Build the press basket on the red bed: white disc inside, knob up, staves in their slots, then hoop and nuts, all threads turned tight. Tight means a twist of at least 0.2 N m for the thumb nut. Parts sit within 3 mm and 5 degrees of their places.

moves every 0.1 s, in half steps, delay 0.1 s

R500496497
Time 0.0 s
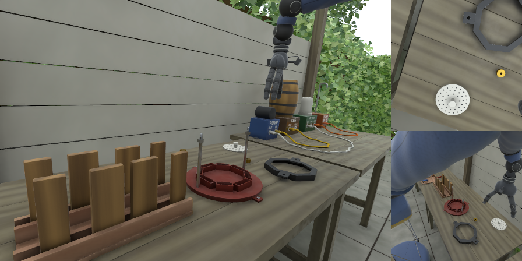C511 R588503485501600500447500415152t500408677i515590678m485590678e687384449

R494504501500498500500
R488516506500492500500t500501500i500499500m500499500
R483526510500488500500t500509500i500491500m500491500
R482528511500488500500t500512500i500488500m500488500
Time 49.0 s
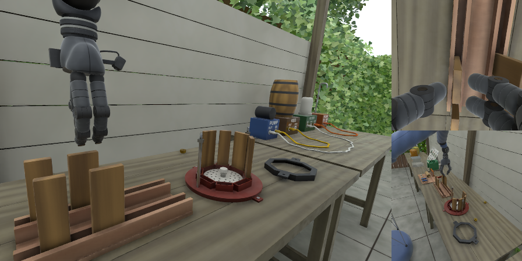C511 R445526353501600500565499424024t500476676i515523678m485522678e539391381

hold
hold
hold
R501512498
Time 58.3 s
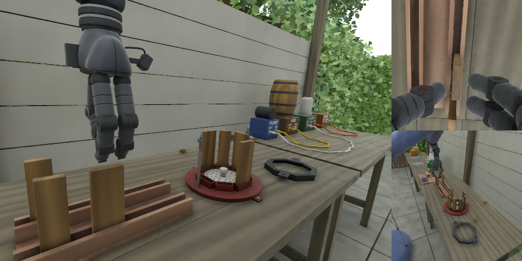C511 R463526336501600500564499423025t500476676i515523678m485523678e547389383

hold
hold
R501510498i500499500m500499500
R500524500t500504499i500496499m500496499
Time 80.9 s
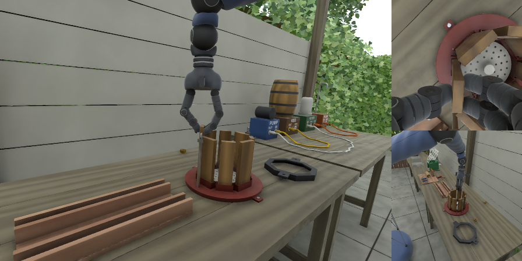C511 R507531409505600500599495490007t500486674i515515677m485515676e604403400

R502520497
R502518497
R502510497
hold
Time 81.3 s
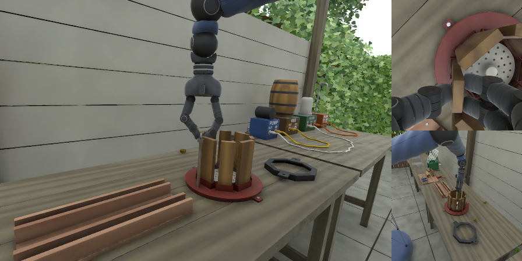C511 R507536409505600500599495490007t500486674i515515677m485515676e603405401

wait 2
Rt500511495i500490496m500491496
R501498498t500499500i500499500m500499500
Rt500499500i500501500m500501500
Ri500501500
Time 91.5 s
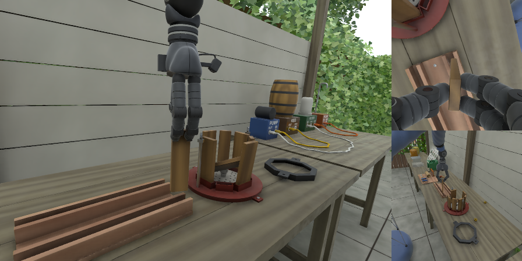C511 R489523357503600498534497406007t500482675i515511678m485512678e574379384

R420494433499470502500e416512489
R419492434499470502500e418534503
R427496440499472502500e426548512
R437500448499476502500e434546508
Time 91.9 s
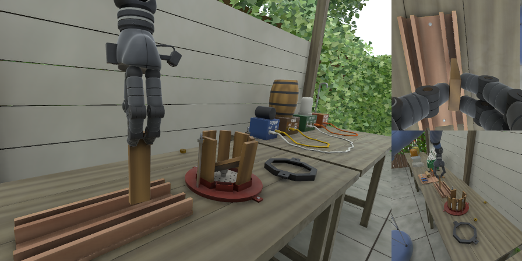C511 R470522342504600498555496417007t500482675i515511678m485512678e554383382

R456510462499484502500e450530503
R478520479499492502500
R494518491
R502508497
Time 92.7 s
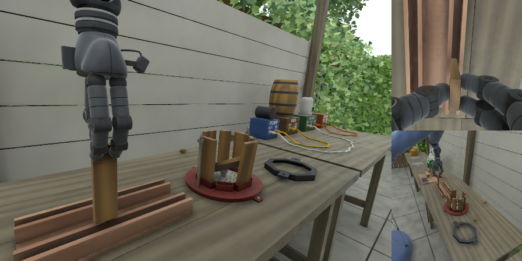C511 R462526336503600498564496423007t500482675i515511678m485512678e546388381

R503510492501502498500
R505516494
R504518495
R502520497
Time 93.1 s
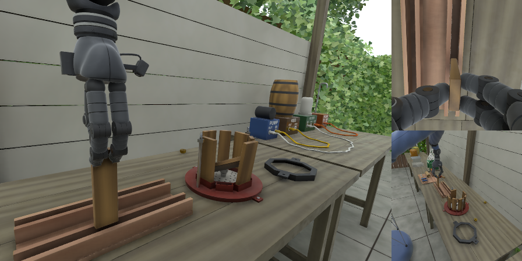C511 R463530335504600498563496422007t500482675i515511678m485512678e544389381

R502520497
R501518496
R501518496
R501514498
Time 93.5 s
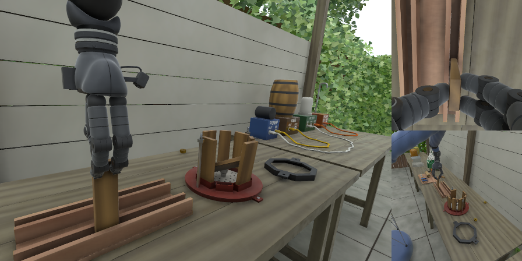C511 R463535335504600498563496422007t500482675i515511678m485512678e541391382

hold
hold
hold
Rt500518492i500485493m500484493
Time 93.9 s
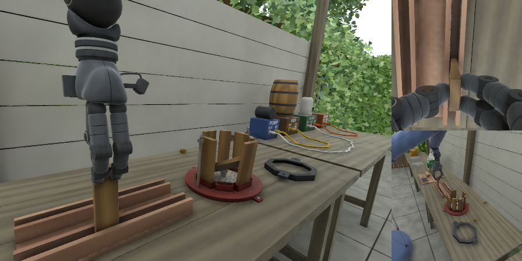C511 R463536335504600498563496422008t500482676i515512678m485512678e541392382

R501498496t500505498i500495498m500495498
Rt500499500i500501500m500501500
R501498498t500498500i500502500m500502500
Rt500497500i500503500m500503500
R501496498i500503500m500503500
R502482497t500498500
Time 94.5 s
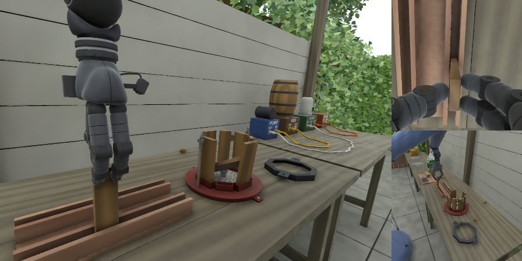C511 R463536335504600498563496422014t500478676i515515678m485515678e541392382

R502466497t500499500i500505500m500505500
R506452499500496500500t500501500
R512446504503488500500t500498501i500507500m500507500e524480498
R522458514506478499500m500505500e526490505
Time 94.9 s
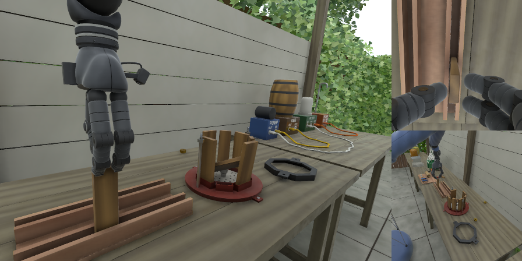C511 R463529336504600499565497424019t500478676i515519678m485519678e546387381

R530478523508466496500e524512518
R544488535511452496500e525512516
R553490542515442494500t500499500e530492507
R560490543516436492500
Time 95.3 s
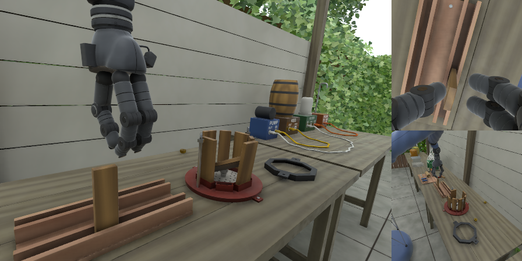C511 R471524343505600506585499447026t500475677i515524678m485524678e553387384

R560494543516434489500
R561496546515436486500
R561496546515436484500
R561496546514438481500e524490501
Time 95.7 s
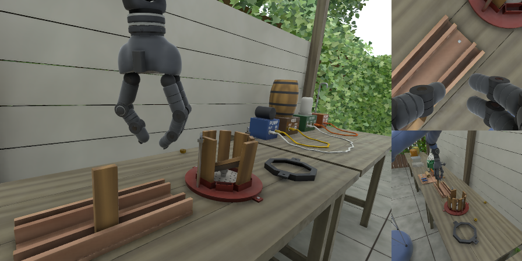C511 R485523354506598520600495494027t500475677i515524678m485524678e560382383

R561496546514438481500
R559496544514438478500e520478490
R559494544514438475500e516472485
R558494543512440474500
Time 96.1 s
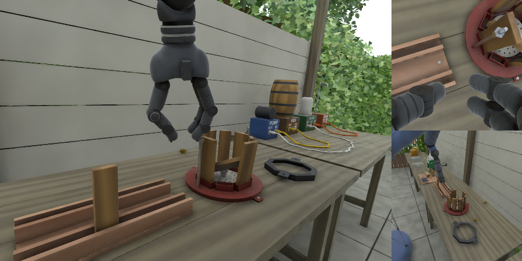C511 R498523365508594533589478540027t500475677i515524678m485524678e566378381

R561496546513440472500
R560496547513442470500
R561496546512442467500
R559496544512444467500
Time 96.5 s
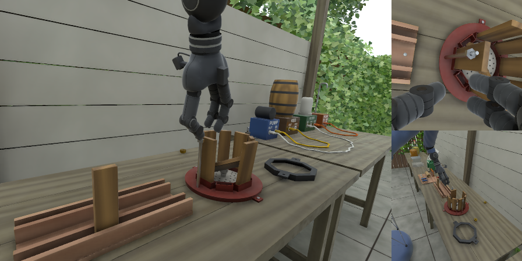C511 R511522376511589545556457571027t500475677i515524678m485524678e572376381

R560502543511446466500e511496498
R553516540511452468500e494500498
R542530531508462473500e481516508
R524544518506478482500e467530520
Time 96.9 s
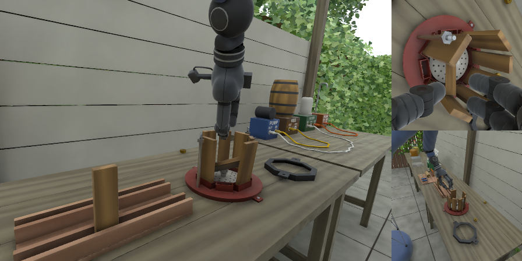C511 R523525386512582555513443581027t500475677i515524678m485524678e572376381

R514552508504488491500e459540522
R507554500
R502552497
R501548496
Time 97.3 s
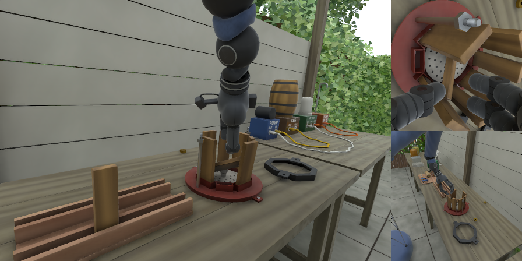C511 R526537388513580558502441581027t500475677i515524678m485524678e561384384

R501538496
R502520497
hold
hold
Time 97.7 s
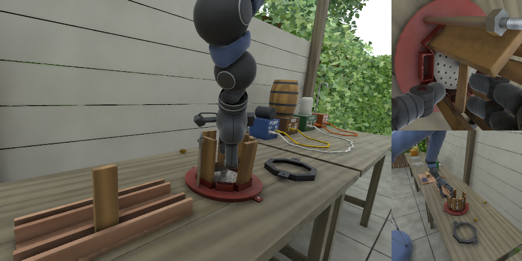C511 R526544388513580558502441581027t500475677i515524678m485524678e557388386

hold
R500506510
R499516522501500498500
R502520524
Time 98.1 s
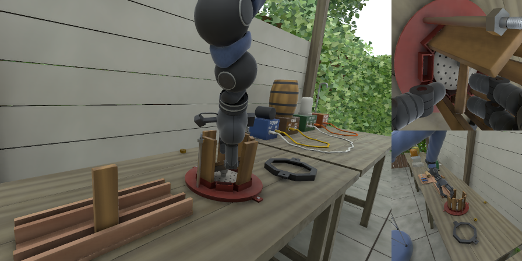C511 R526546390513580558502441581027t500475677i515524678m485524678e557390387

R503518522501500498500
R504514518
R505514516t500505500i500496500m500496500
R505516516i500495500m500495500
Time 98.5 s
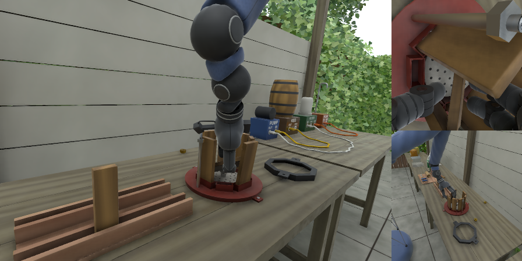C511 R526550395514580559502441580026t500475677i515524678m485524678e558394390

R504514515t500505500i500495500m500495500
R503506510t500505500i500495500m500495500
Rt500505500i500495500m500495500
Rt500505500i500495500m500495500
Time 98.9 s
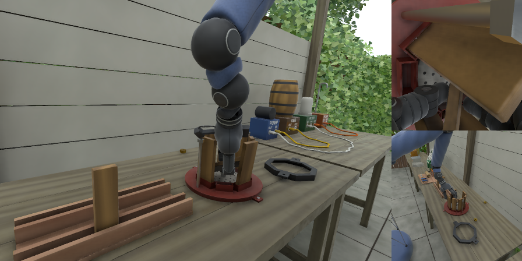C511 R527553399514580559502441581013t500482677i515517678m485517678e559396391

R501496496t500501500i500499500m500495500
Rt500506497i500496498m500496498
Rt500517492i500487495m500488495
Rt500526486i500480491m500481491
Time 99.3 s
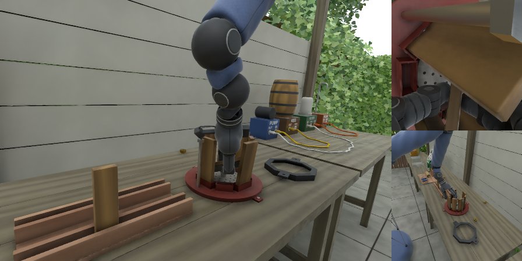C511 R527553398514580559501441580010t500483677i515516678m485515678e559396391

Rt500527486i500478490m500479490
R501486498m500479490
R500474497i500478490
R496460499
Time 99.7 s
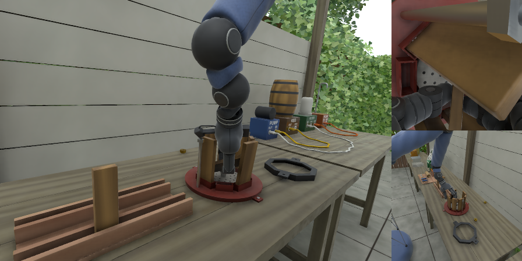C511 R527552399514580559502441580007t500485675i515515678m485515678e561394391

R492448501
R494438501
R496430499
R498424499
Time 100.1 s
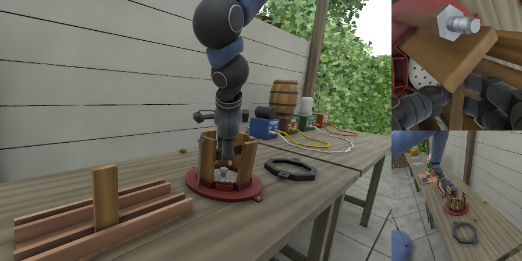C511 R525540399513580558502441581007t500485675i515515678m485515678e570386388

R501420498
R501418498e535432456
R500420497e527426448
R491424488498506509500e554450465
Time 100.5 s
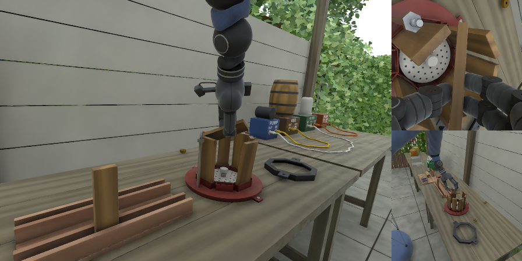C511 R525523399513580559502441581007t500485675i515515678m485515678e578371378

R489440482492516521500e580482490
R482464477486526532500e588508513
R474482471481534538500
R471494466477536540500
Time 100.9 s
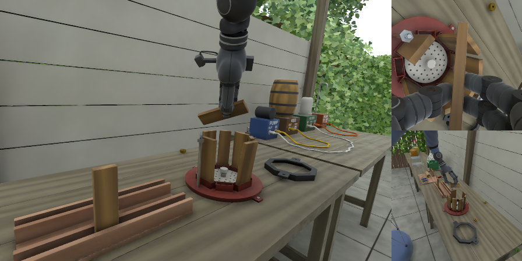C511 R521513395506586551524450583007t500485675i515515678m485515678e597370379

R468498463477538540500
R470500463476540539500
R472500464474538535500
R472500464472540534500
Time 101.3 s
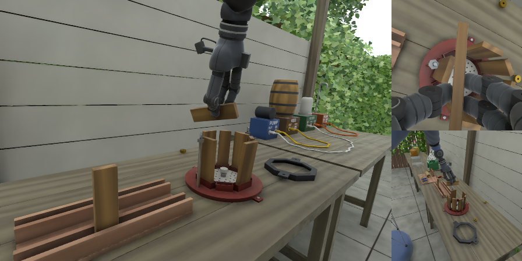C511 R514513387491594534560478577007t500485675i515515678m485515678e613382386

R471498466470540533500
R469500464466540532500
R472500467466540529500
R472500464465540526500
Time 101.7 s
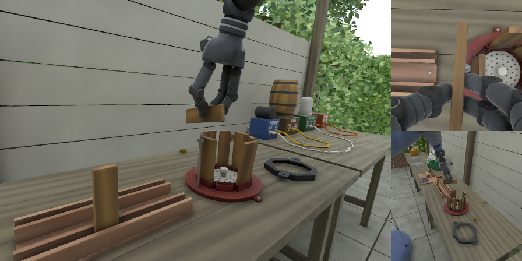C511 R507514379476596516583511555007t500486675i515515678m485515678e628399394

R470500463463540522500
R470502463462540521500
R471502466460538520500e548582516
R471500466458538519500e544566508
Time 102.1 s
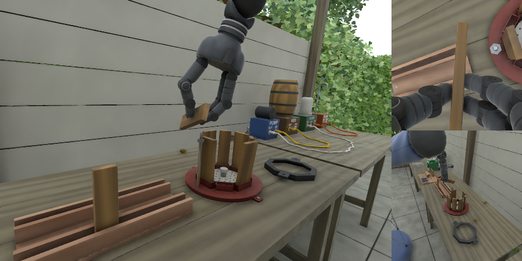C511 R500515371462593498591537520007t500486675i515515678m485515678e637417399

R471500466457538518500e539548502
R469500464454536515500t500525488i500477490m500478490e534534498
R471502466453534512500
R471504466453534510500
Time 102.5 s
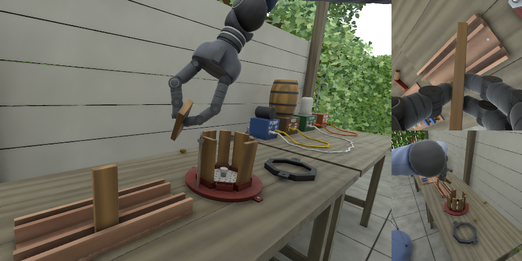C511 R493516363449584481586547479007t500486676i515515678m485515678e643427400

R472506467451532508500
R474512468450530507500
R476516469450528507500
R480518473455524506500
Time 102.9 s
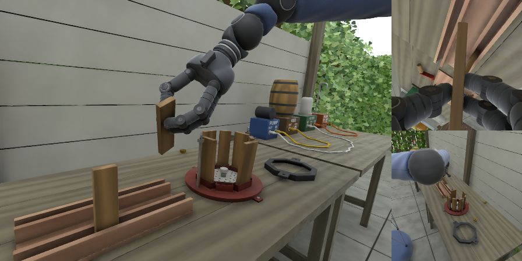C511 R486518356438571465573536442007t500485676i515515678m485515678e645432400

R486520479463520502500
R489528484466516502500
R490538487469514502500
R496544492474510501500
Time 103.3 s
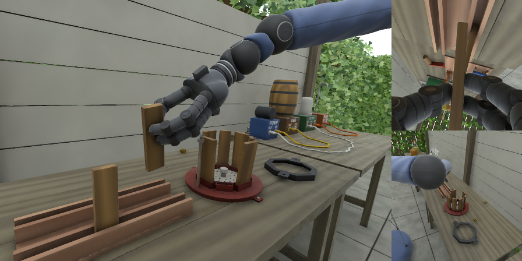C511 R482524352431558456563517424007t500485676i515515678m485515678e644437402

R501548496480508500500
R501544498484506501500
R501534498489504502500
R502518497
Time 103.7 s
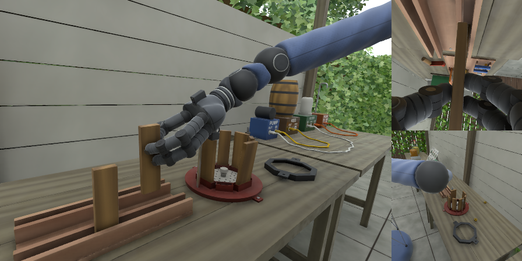C511 R481534351429551452558506419007t500485676i515515678m485515678e641441404

R502504497
R501498498
hold
R500498497
R495500494498498499500
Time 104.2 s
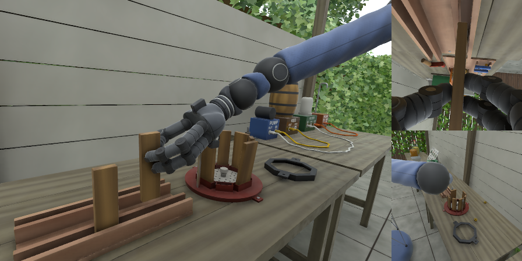C511 R481536351428551452558505419007t500485676i515515678m485515678e641442404

R490502487497494500500
R485504486496492502500
R484506485497492500500
R486506485499494502500
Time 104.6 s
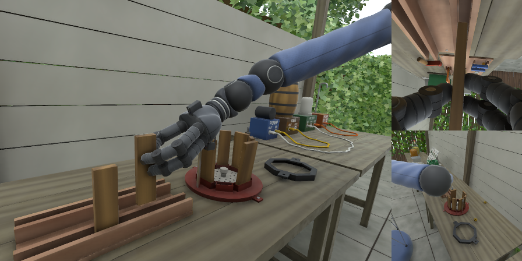C511 R478537349431549447562503421007t500485676i515515678m485515678e638448406

R486506485498494503500
R488510489497494500500
R493516492
R498520493500498500500
